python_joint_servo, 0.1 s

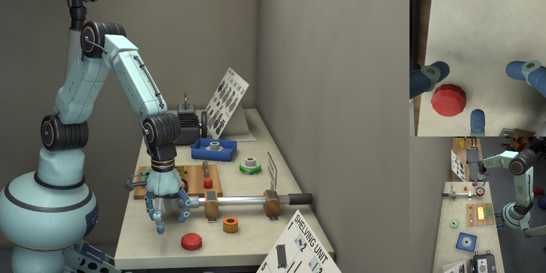R joints 47 20 101 11 51 -134, 321 -351 60, 0 0 -100, 17 99 0, 69, tips 0 -42 147, 37 21 147, -37 21 147. Torso joints 143. Base. Camera 452 -1462 673, -2 95 -32, 100 2 -1
arm.servo_j([0.823, 0.350, 1.766, 0.190, 0.898, -2.330])
arm.gripper.move(0.069)
arm.move_thumb(0.000, -0.042, 0.147)
arm.move_index(0.037, 0.021, 0.147)
arm.move_middle(-0.037, 0.021, 0.147)
torso.move(0.143)
base.move(0.000, 0.000, 0.000)

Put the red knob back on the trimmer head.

arm.servo_j([0.818, 0.362, 1.741, 0.187, 0.910, -2.166])
arm.move_thumb(0.000, -0.043, 0.146)
arm.move_middle(-0.038, 0.022, 0.147)
